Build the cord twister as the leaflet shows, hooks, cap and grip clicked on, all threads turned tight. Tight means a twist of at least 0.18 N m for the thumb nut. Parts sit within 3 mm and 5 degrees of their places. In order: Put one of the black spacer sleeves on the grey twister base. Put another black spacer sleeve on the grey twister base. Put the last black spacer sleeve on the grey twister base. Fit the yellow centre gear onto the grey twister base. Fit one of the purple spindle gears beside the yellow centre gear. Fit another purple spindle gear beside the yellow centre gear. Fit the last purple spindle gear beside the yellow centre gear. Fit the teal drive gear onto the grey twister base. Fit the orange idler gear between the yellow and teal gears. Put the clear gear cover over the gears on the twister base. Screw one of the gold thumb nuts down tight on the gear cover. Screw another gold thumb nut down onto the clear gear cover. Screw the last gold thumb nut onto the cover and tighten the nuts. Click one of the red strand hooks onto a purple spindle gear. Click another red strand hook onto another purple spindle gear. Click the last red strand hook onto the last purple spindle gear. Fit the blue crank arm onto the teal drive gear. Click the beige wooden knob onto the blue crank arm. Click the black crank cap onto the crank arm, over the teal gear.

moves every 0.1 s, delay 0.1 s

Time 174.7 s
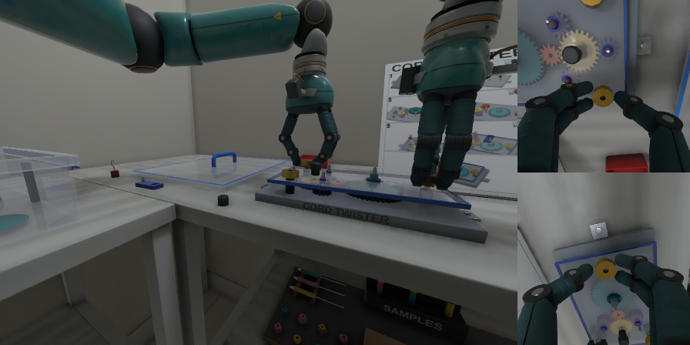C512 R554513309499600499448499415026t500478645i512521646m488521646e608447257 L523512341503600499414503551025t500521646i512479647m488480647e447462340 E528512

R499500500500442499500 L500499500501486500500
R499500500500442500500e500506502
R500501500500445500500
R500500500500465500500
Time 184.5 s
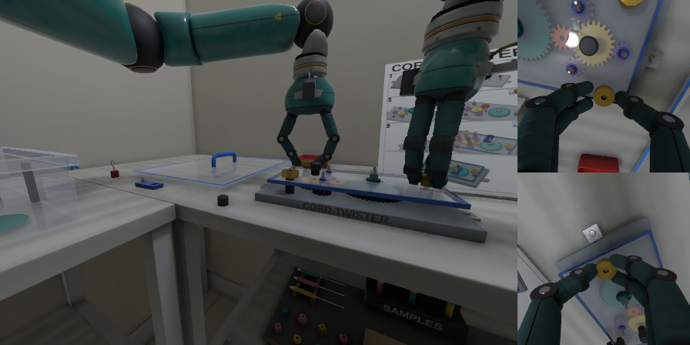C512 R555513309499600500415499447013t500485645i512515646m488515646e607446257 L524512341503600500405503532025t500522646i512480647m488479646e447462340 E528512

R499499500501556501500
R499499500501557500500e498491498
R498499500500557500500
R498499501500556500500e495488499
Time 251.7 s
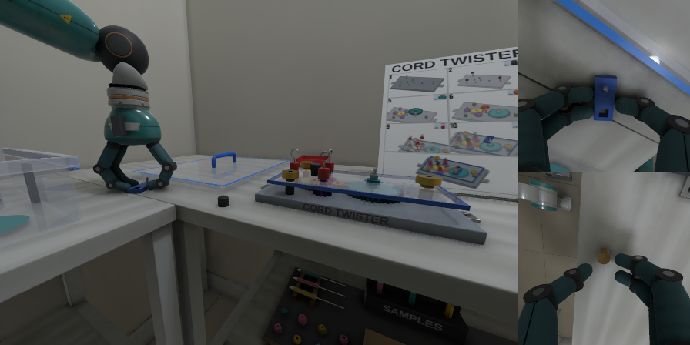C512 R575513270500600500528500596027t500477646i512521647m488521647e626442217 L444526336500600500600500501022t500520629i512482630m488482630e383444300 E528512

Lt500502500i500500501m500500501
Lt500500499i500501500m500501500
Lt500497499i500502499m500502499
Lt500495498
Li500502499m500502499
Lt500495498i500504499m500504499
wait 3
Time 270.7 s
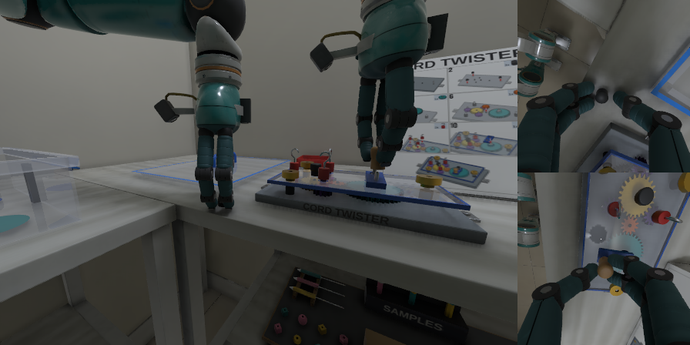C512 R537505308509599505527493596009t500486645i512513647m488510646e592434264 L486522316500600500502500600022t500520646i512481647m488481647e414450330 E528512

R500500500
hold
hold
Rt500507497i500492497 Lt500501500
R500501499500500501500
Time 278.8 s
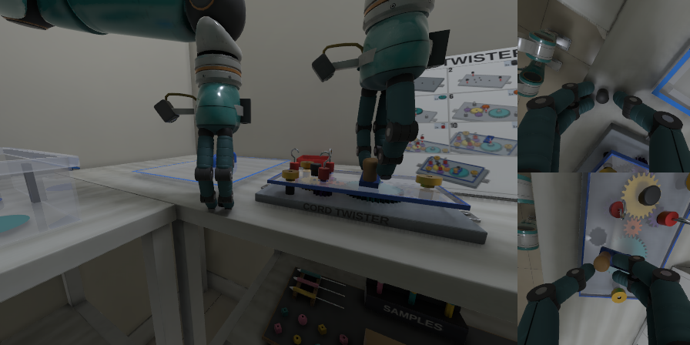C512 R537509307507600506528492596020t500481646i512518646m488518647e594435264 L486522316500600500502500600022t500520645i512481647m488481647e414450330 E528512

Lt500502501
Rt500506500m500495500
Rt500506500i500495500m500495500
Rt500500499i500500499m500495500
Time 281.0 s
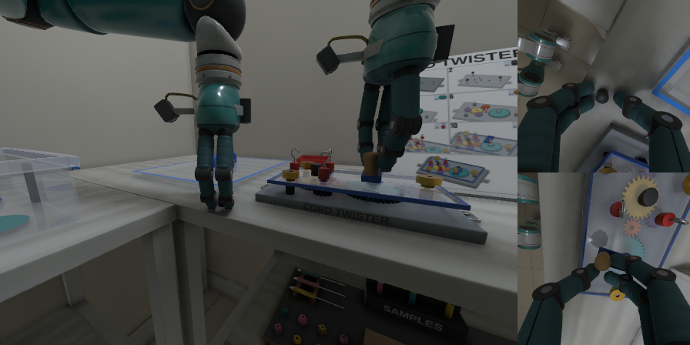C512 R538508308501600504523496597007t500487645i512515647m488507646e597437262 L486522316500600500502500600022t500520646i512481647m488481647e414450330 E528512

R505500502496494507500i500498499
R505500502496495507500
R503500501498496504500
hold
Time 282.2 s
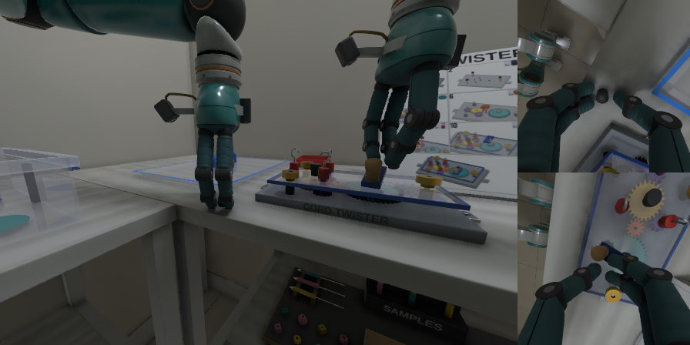C512 R539506308491600499515503599011t500485646i512514647m488512647e601441260 L486522316500600500502500600022t500520646i512481647m488481647e414450330 E528512

R499491500502518498500e496486496
R496493499503530496500e493481496
R493496498505540496500e489478497
R491499497507545496500
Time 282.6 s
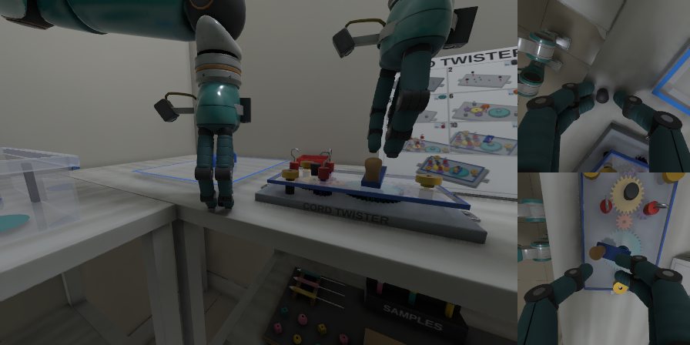C512 R538503308497600506553497585026t500478646i512521647m488521647e598433259 L486522316500600500502500600022t500520646i512481647m488481647e414450330 E528512

R491501496509547496500
R491502496510547497500
R491502497510547498500e476479502
R491502497510541499500e475480502
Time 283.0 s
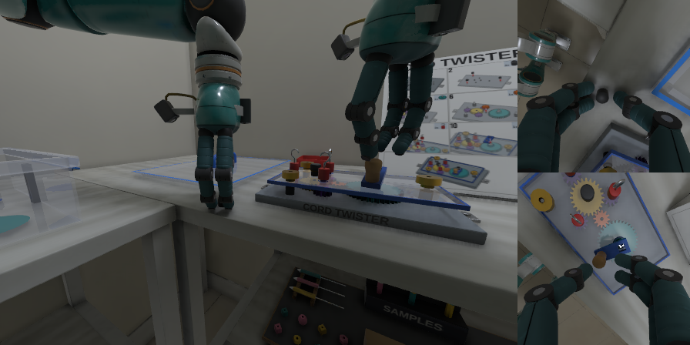C512 R535504306508598516591486539026t500478646i512521647m488521647e593427259 L486522316500600500502500600022t500520646i512481647m488481647e414450330 E528512

R492501497509532500500
R495501499506519500500
R499501500502508500500
hold
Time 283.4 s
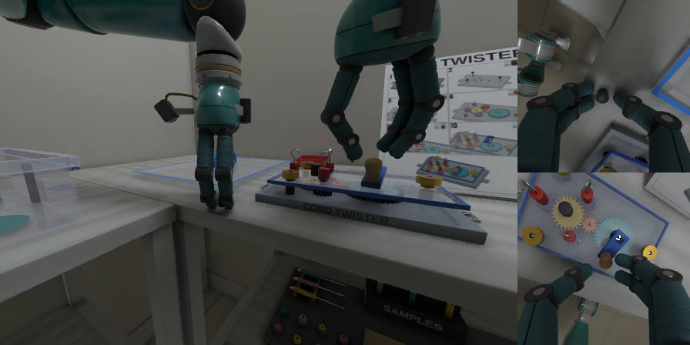C512 R533504306517596522598482499026t500478646i512521647m488521647e584421260 L486522316500600500502500600022t500520646i512481647m488481647e414450330 E528512

hold
R501505501
R502511503
R502513503 Lt500502500
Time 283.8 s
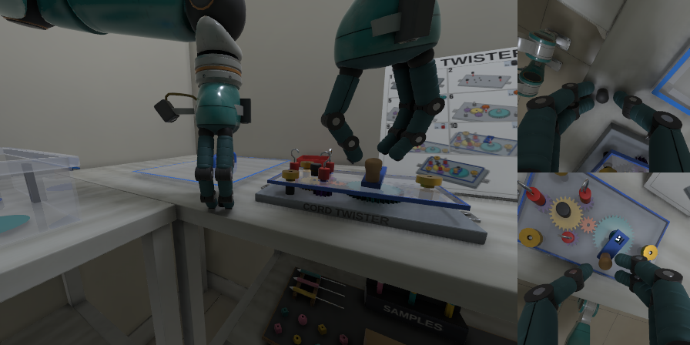C512 R533506306517596521598483499026t500478646i512521647m488521647e584421260 L486522316500600500502500600022t500520646i512481647m488481647e414450330 E528512

R502510503
hold
R501502500
hold
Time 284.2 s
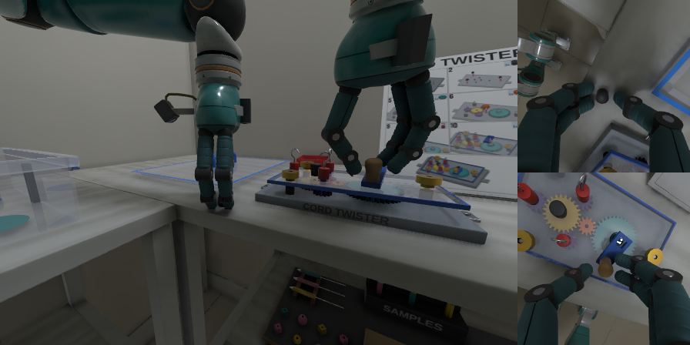C512 R534509307517596521598483499026t500478646i512521647m488521647e584423262 L486522316500600500502500600023t500521645i512481647m488481647e414450330 E528512

Lt500502501
Rt500505500i500495500m500495500
Rt500506500i500494500
Rt500506500i500494500m500494500
Rt500506500i500494500m500494500
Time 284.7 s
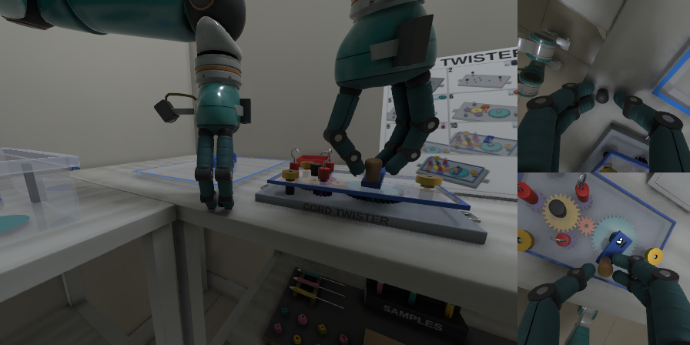C512 R534509307517596521598483499018t500482646i512517647m488517647e584423262 L486522316500600500502500600023t500521645i512481647m488481647e414450330 E528512

Rt500506500i500494500m500494500
Rt500506500i500494500m500494500
Rt500502499i500497499m500498499
Rt500505497i500495497m500497498
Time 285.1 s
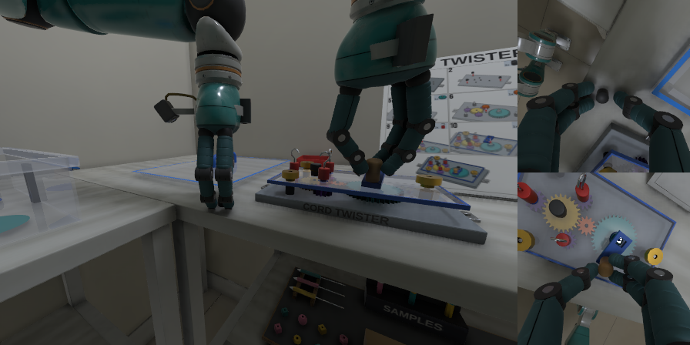C512 R534509307517596521598483499011t500486647i512514648m488513648e584423262 L486522316500600500502500600023t500521645i512481647m488481647e414450330 E528512

Rt500509495i500493496m500495497
Rt500511495i500492496m500494497
Rt500510496i500492497
R501498501497497502500 Lt500501501
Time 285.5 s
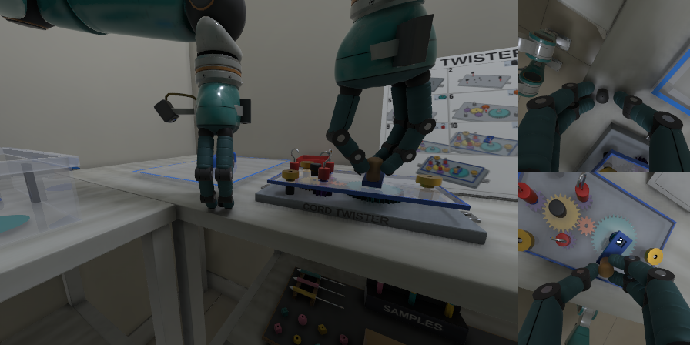C512 R534509307517596521598483499009t500487645i512514647m488512646e584423262 L486522316500600500502500600023t500521645i512481647m488481647e414450330 E528512

R503496502494495504500
R504495503492494505500
R503495503491494505500
R504496503491493505500
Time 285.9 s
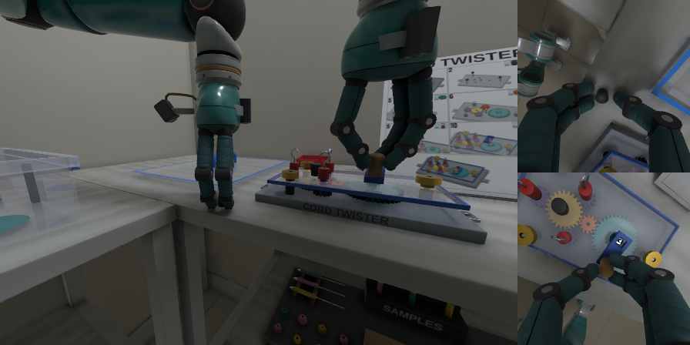C512 R535508307510599514599489507009t500487645i512514647m488512646e588425261 L486522316500600500502500600022t500520646i512481647m488481647e414450330 E528512

R504497503492493505500 Lt500502501
R503498502494495505500
R502498502495496504500
hold
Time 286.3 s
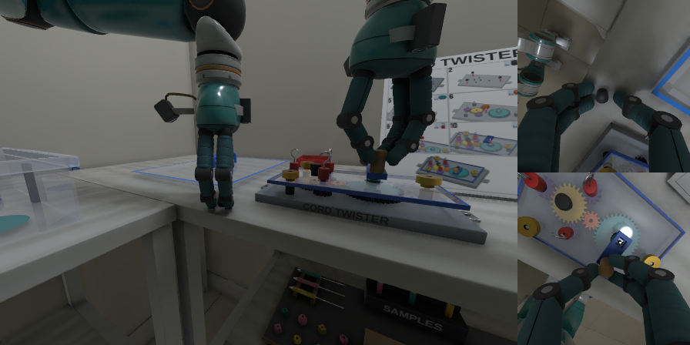C512 R536506308501600503598498517009t500487645i512514647m488512646e592430262 L486522316500600500502500600022t500520646i512481647m488481647e414450330 E528512

hold
hold
R500501499500500501500
R500501499500501503500
hold
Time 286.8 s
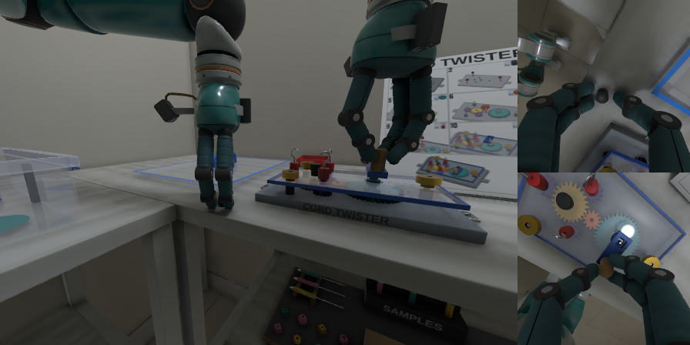C512 R536506308500600502598499518009t500487645i512514647m488512646e593431262 L486522316500600500502500600022t500520646i512481647m488481647e414450330 E528512

R500501500
R500502500
R500504500 Lt500502500
R500504500
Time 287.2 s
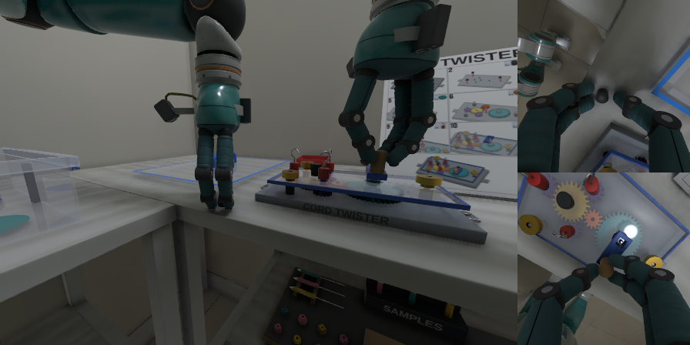C512 R536507308498600502599501517009t500487645i512514647m488512646e594431261 L486522316500600500502500600022t500520646i512481647m488481647e414450330 E528512

R500504500e499499500
R500503500e499497499
R500502500
hold
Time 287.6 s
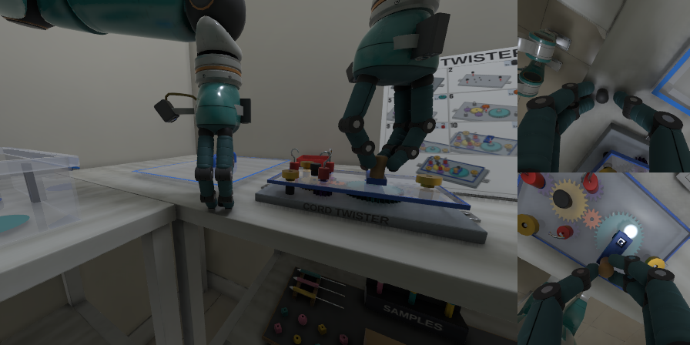C512 R536508308498600502599501517009t500487645i512514647m488512646e594431261 L486522316500600500502500600023t500521645i512481647m488481647e414450330 E528512

Lt500502501
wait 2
Rt500504498i500496498m500497499 Lt500496500i500505500m500505500
Rt500499500i500499500m500499500 L500500500
Rt500498500i500501500m500502500 Lt500495500i500505500m500505500
Rt500498500i500503500m500503500 Lt500495500i500505500m500505500
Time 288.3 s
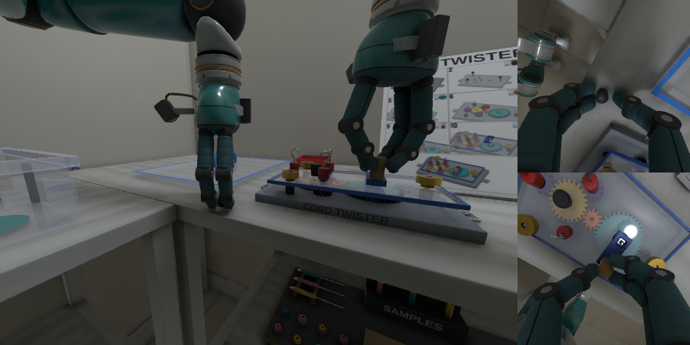C512 R536508308498600502599501517010t500486645i512514647m488512646e593431261 L486522316500600500502500600018t500519645i512484647m488484647e414450330 E528512

R500499500t500497500i500504500m500504500 Lt500495500i500505500m500505500
R500497500t500495500i500506500m500506500 Lt500495500i500505500m500505500
R500493500i500504500m500504500 Lt500498500i500505500m500506500
R501487500i500502500m500503500 Li500501499m500502499
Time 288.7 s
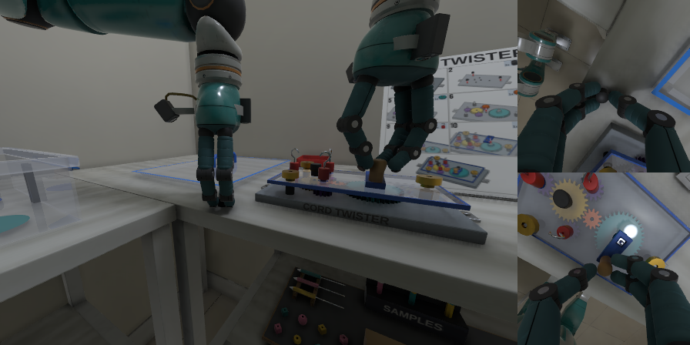C512 R536508308498600502599501517018t500482646i512518647m488516646e593431261 L486522316500600500502500600008t500514646i512489647m488488647e414450330 E528512

R504478496500497500500 Lt500495498i500503498m500504498
R508470489500494500500 L500500500t500492496i500504497m500505497
R515463479500491500500 L501495500t500490496i500506498m500507497
R522461470499489499500 L503488500500501500500t500491496
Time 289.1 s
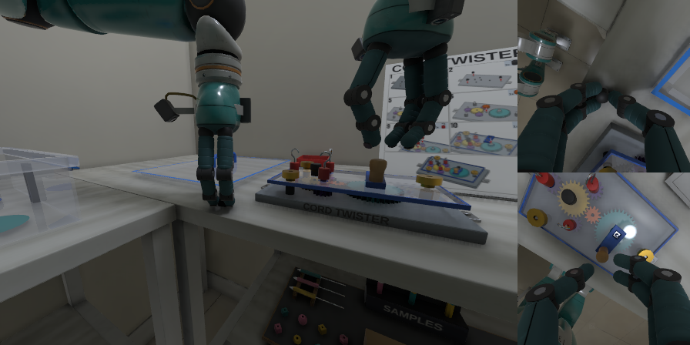C512 R538499306498600502598501521023t500479646i512520647m488519646e596428257 L486522316500600500502500600006t500513645i512490646m488490647e414450329 E528512

R528470462499488499500 L509478500500510500500t500492497
R532483457499487499500e535505461 L515469501500521500500e512485503
R535494454499487499500 L523460501500532500500
R535500455499488499500 L532455501500540500500
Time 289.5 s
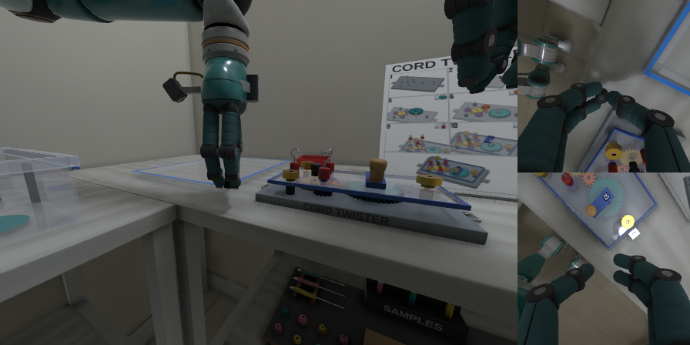C512 R549486290499600502593500538023t500479646i512520647m488519646e608425242 L489513316500600500517500598005t500512645i512490646m488490647e416446330 E528512

R530504460499488500500 L543462501500545499500
R523507468498488500500 L552474501500546499500
R516508479498490499500 L557487501500546500500e560498511
R510508487499493499500 L559497501500545500500e561501507
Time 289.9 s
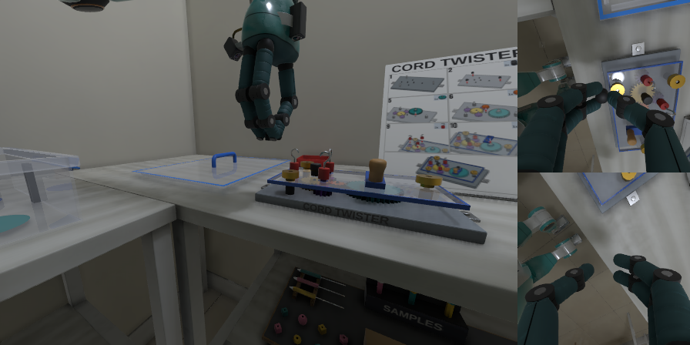C512 R561488273499600501584500554023t500479646i512520647m488519646e619430225 L507497317500600500572500569005t500512645i512490646m488490647e434442334 E528512

R505505494 L558507501500545499500e558508504
R502502498500499500500 L555514501500545499500e554513501
L545519501500545499500
L533522501501544499500
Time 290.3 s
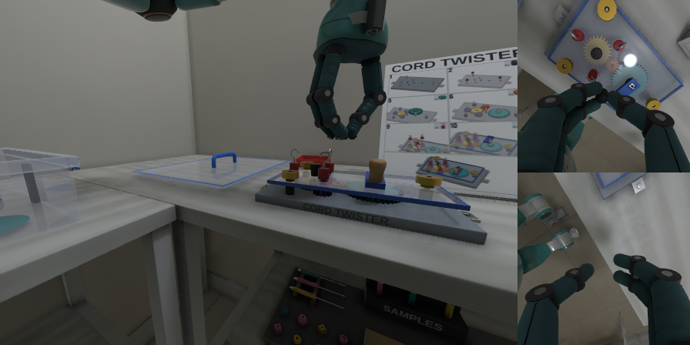C512 R564490269500600500580500560023t500479646i512520647m488519646e621432221 L534500316499600499600501502005t500512645i512490646m488490647e464447335 E528512

L521520501501537499500
L513515501500528499500
L506508501500515499500
L502502500500505499500
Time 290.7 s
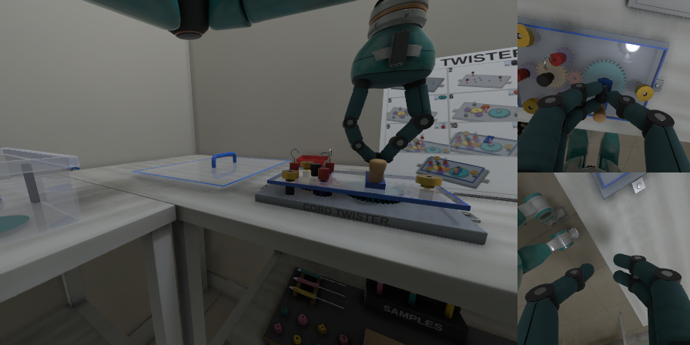C512 R564490270500600500580500560023t500479646i512520647m488519646e621432221 L542507316499600499589501454005t500512645i512490646m488490647e471452335 E528512

hold
hold
L499501500500500502500
L498502499499500503500
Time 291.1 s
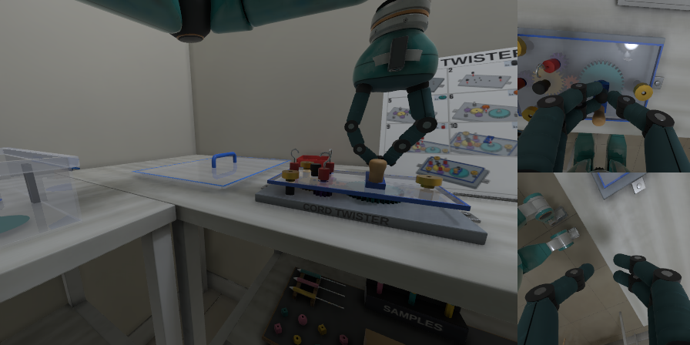C512 R564490270500600500580500560023t500479646i512520647m488519646e621432221 L543507316500600500588500453005t500512645i512490646m488490647e470452335 E528512

L498502499
L499502500500500501500
L500503500
L500503500
